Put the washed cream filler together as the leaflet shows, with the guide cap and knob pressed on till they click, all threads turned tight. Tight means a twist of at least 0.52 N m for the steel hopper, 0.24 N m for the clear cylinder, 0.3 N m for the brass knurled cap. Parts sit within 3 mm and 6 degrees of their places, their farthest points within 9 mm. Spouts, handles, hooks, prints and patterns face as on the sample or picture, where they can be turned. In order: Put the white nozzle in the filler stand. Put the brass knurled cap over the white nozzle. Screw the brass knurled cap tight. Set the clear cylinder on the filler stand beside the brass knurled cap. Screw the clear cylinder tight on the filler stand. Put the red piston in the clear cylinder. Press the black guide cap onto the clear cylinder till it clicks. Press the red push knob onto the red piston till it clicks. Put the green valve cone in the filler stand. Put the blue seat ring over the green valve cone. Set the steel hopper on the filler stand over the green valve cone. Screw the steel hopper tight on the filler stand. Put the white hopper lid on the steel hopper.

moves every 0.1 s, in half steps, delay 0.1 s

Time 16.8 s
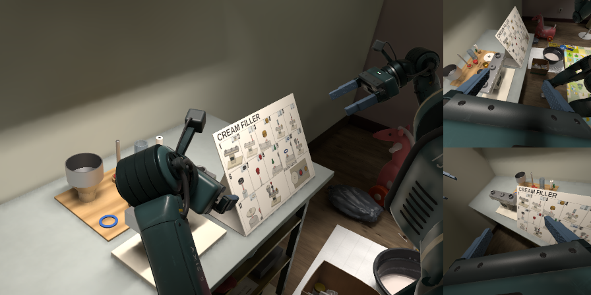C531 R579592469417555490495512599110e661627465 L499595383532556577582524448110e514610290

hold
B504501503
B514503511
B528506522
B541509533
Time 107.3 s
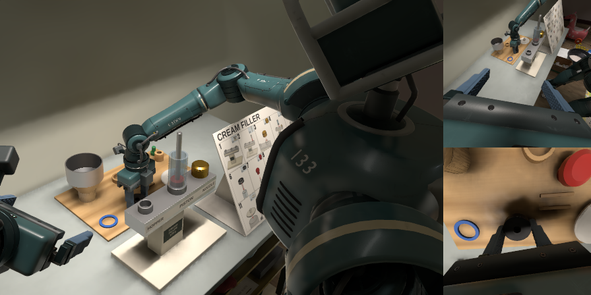C531 R452683468500600500550500587052e515592489 L444595353509556583593524474110e485609268

R499444498
R501426497
R501414497504492509500
R502414495509482518500
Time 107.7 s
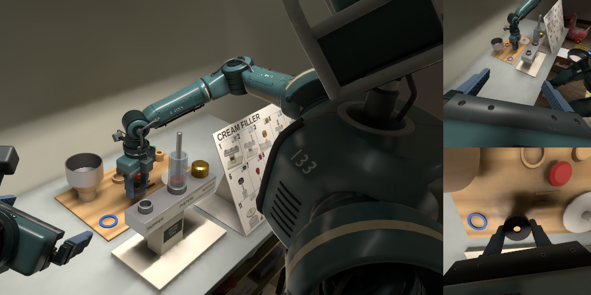C531 R452668467497600501548500588052e519586492 L444595353509556583593524474110e485609268

R504416494512476521500
R504420494512476521500e541466520
R505422491513474523500e539470517
R507422488514474520500e538476515
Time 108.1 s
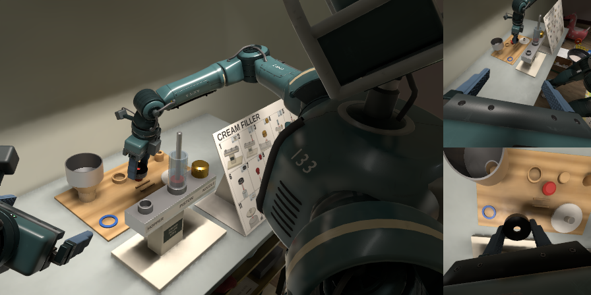C531 R453650466480598508531498595052e528579497 L444595353509555583593524474110e486609268

R513420485515472517500e537482513
R516418482513470514500e535482512
R523416478513468509500e532480507
R529414473511466504500
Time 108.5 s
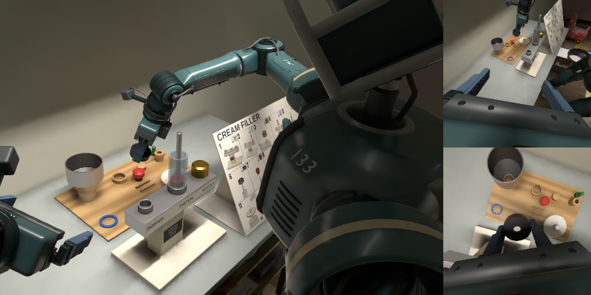C531 R457633462467593513510490599052e536575499 L444595353509556583593524474110e486609268

R534418468509466496500
R539422466507468488500
R543428464505468482500
R543434464501470479500
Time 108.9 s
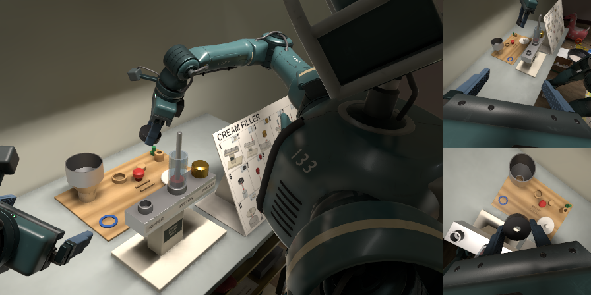C531 R465616455469595510485485598052e538571500 L444595353509556583593524474110e486609268

R543436464500472476500
R545440463498474472500
R545442463495476471500
R545444463496476473500
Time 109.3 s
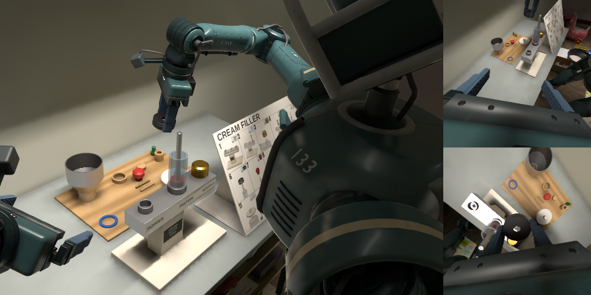C531 R475603448486599505463490592052e534567498 L444595353509556583593524474110e486609268

R544456466496480478500e480474490
R535474472496486482500e488478493
R524494480497492488500
R513510490498494492500
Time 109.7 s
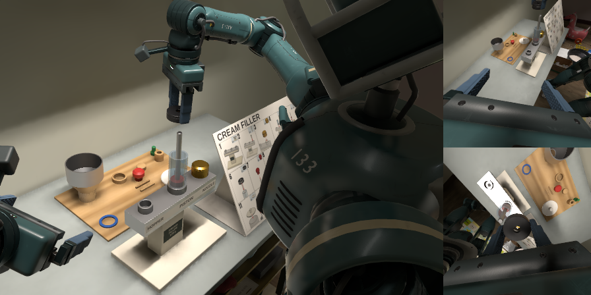C531 R483597442498600502452498588052e530563496 L444595353509556583593524474110e486609268

R506512495
hold
hold
hold
hold
